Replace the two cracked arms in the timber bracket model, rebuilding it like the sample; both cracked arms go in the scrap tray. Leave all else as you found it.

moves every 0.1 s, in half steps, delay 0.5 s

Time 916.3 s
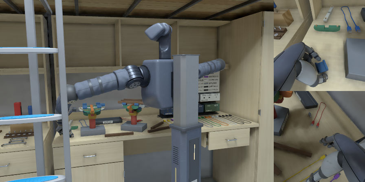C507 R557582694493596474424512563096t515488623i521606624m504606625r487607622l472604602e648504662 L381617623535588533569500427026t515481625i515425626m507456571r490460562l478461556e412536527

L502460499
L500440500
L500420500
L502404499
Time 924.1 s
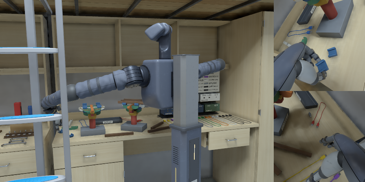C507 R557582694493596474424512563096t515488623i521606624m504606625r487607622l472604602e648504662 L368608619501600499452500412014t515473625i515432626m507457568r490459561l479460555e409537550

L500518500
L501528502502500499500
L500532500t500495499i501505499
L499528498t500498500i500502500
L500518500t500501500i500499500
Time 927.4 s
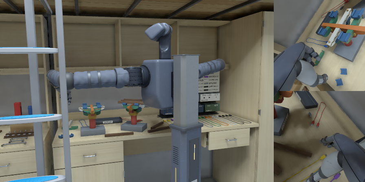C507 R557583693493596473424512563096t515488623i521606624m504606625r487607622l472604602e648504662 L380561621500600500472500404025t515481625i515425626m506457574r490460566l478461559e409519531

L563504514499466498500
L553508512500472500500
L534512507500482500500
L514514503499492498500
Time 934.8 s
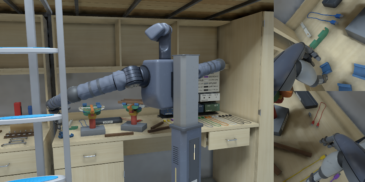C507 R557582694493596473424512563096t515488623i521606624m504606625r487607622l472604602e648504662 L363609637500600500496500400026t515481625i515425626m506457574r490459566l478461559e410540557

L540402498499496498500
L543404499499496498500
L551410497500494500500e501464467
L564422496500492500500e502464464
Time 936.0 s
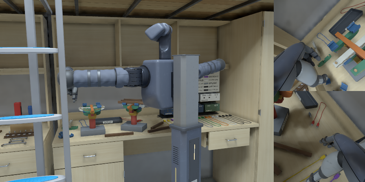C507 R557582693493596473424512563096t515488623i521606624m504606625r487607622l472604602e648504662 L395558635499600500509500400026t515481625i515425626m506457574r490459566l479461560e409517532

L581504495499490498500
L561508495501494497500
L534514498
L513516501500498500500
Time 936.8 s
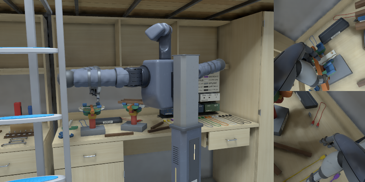C507 R557582694493596473424512563096t515488623i521606624m504606625r487607622l472604602e648504662 L431559633500600500523500403026t515481625i515425626m506457574r490459566l479461560e408517533

L499508498499500498500
L499516498499498498500
L500526500e499502498
L500530500500498500500t500495500i500507500
L498526501t500494500
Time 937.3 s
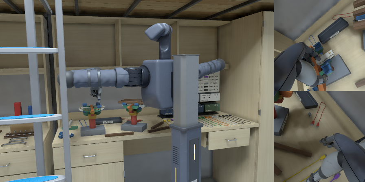C507 R557582694493596473424512563096t515488623i521606624m504606625r487607622l472604602e648504662 L431561633499600500523500403026t515481625i515425626m506457574r490459566l479461560e408517533

L500520500t500494500i500508500
L500512500t500495500i500508500
Lt500495500i500508500
Lt500498499i500504499
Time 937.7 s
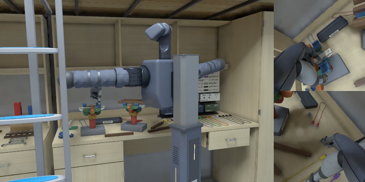C507 R557582694493596474424512563096t515488623i521606624m504606625r487607622l472604602e648504662 L431566633500600500525500403024t515481625i515426626m506457574r490459566l479461560e408518533

Lt501495499i501506498m500500498r500500498l500500499
Lt501494498m500500497r500500497l500500497
hold
L500498500t500495499m500500497r500500497
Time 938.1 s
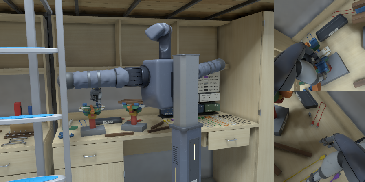C507 R557582694493596473424512563096t515488623i521606624m504606625r487607622l472604602e648504662 L431569633500600500525500403015t515475625i515433626m506457574r490459566l479461560e408519533

L500492500m500500497l500499498
L500484500
L500470500
L500460500
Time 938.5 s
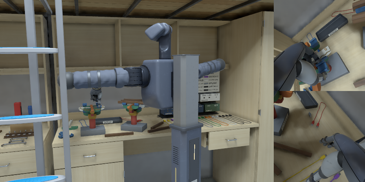C507 R557583694493596473424512563096t515488623i521606624m504606625r487607622l472604602e648504662 L431569633500600500525500403015t515476625i515434626m506457572r490459564l479461558e408519533

L496458500500502500500
L486462502500506500500
L465478504500514500500
L442492508500522500500
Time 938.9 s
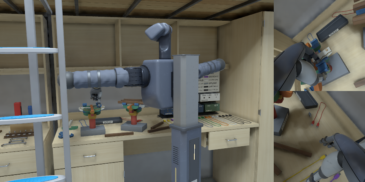C507 R557582694493596473424512563096t515488623i521606624m504606625r487607622l472604602e648504662 L431565633500600500525500403015t515476624i515434626m506457569r490459562l478460555e408518533

L421500508500530500500
L411500510500534500500
L406500510500536500500
Re500502500 L407500512500538500500e494498527
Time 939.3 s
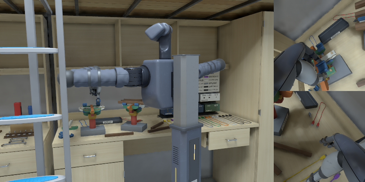C507 R557583694493596473424512563096t515488623i521606624m504606625r487607622l472604602e648504662 L427558633500600500520500402015t515476624i515434626m506457569r490459562l478460555e409516532

L407500512501538502500
L407500512501538502500
L408502509501536502500
L411500510501534502500
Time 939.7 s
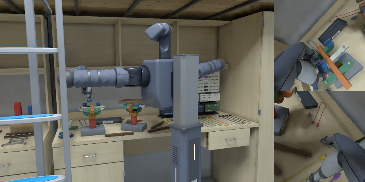C507 R557582693493596474424512563096t515488623i521606624m504606625r487607622l472604602e648504662 L409558635501600499496499400015t515476624i515434626m506457569r490459562l478460555e408517533

L423502509499530503500
L442506508499524503500
L469524503501514502500
L487544499
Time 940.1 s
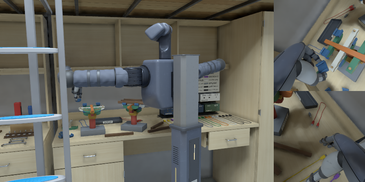C507 R557582694493596474424512563096t515488623i521606624m504606625r487607622l472604602e648504662 L392558638501600500472500404015t515476624i515434626m506457569r490459562l478460555e407518539

L497558497
L497562499
L500566500e500518500
L500566500
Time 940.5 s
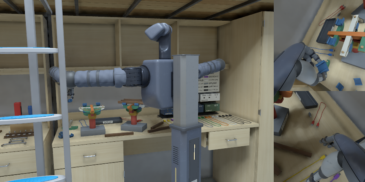C507 R557583694493596473424512563096t515488623i521606624m504606625r487607622l472604602e648504662 L377560640500600500453500412015t515476624i515434626m506457569r490459562l478460555e407519556

L500564500
L500564500500500500500
L500566500
L500566500
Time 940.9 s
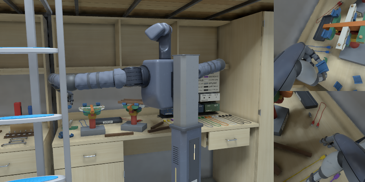C507 R557582693493596474424512563096t515488623i521606624m504606625r487607622l472604602e648504662 L377573639500600500453500412015t515476624i515434626m506457569r490459562l478460555e407524556

L500566500
L500564500
L502562499
L500558500e506520515
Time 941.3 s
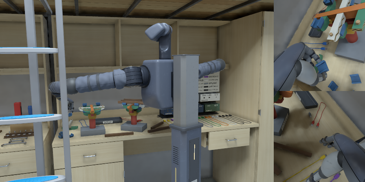C507 R557582693493596474424512563096t515488623i521606624m504606625r487607622l472604602e648504662 L377587639500600500452500412015t515476624i515434626m506457569r490459562l478460555e408530557

L500546500
L499528498
L502514499
hold
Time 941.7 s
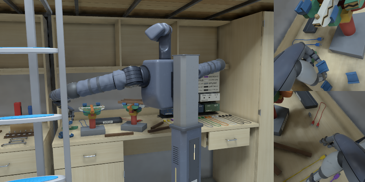C507 R557582694493596474424512563096t515488623i521606624m504606625r487607622l472604602e648504662 L377601639500600500453500412015t515476624i515435626m506457569r490459562l478460555e409536560

hold
hold
L500508500
L500518500497498499500
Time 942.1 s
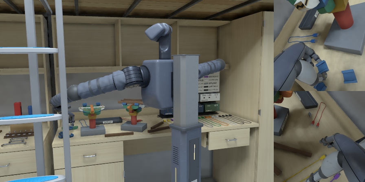C507 R557583694493596473424512563096t515488623i521606624m504606625r487607622l472604602e648504662 L377608639500600500452500412015t515476624i515435626m506457569r490459562l478460555e410539561

L501526502
L501530502497498499500t500496499i500503499r500500499
L501526502t500499500i500501500
L498520501t500501500i500499500r500500501
L500510500t500502500i500498500r500500501
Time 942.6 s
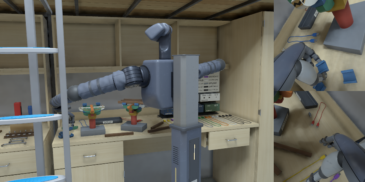C507 R557582694493596474424512563096t515488623i521606624m504606625r487607622l472604602e648504662 L377610639500600499453499412015t515476624i515434626m506457569r490459562l478460555e411540563

Lt500504500i500497500
Lt500505500i500496500
L500500500t500505500i500492500m500500502r500500502l500500502
Lt500502500i500494500l500501503
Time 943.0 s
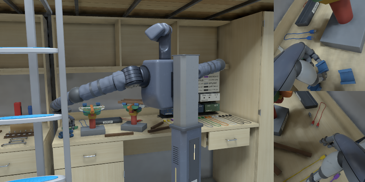C507 R557582694493596474424512563096t515488623i521606624m504606625r487607622l472604602e648504662 L377616640501600498454499411016t515476625i515434626m506457569r490459561l478460555e412543566

Lm500499503r500500502
L500498500m500500504r500500502l501501502
L500490500r500500502
L500480500
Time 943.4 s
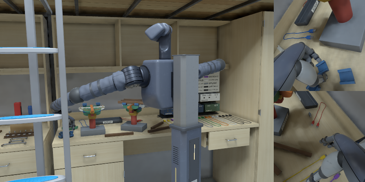C507 R557582694493596474424512563096t515488623i521606624m504606625r487607622l472604602e648504662 L377616640501600498454498411023t515481625i515429626m506457569r490459562l478460556e412543566

L500470500l500500501
L500460500
L500440500
L500422500e486458478
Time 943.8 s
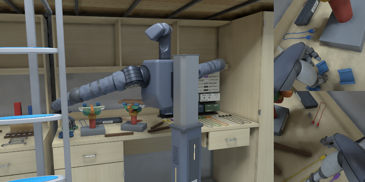C507 R557583694493596473424512563096t515488623i521606624m504606625r487607622l472604602e648504662 L377615640501600498454498411026t515482624i515425626m506457574r490460565l479461559e412542565

L500404500e486452478
L502394499e489454479
L502390499e489452485
L500390500
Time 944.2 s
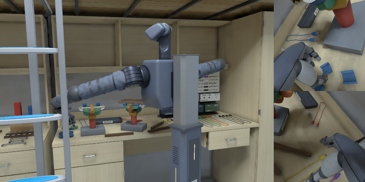C507 R557583694494596473424512563096t515488623i521606624m504606625r487607622l472604602e648504662 L377607640501600498454498411026t515482624i515425626m506457574r490459566l479461560e410538562

L500394500
L500400500
L500416500
L503436501t501495500i500506500
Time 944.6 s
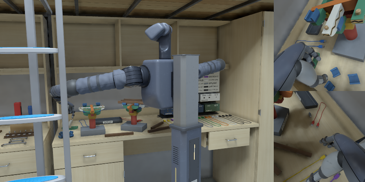C507 R557582694493596473424512563096t515488623i521606624m504606625r487607622l472604602e648504662 L377585640500600498454498411026t515482624i515425626m506457574r490459566l479461560e408528557

L512462503499508498500i500507500
L524484505499516498500t500495500i500507500
L538496507500524500500t500495500i500505500e499492507
L550500511503532501500t500496500
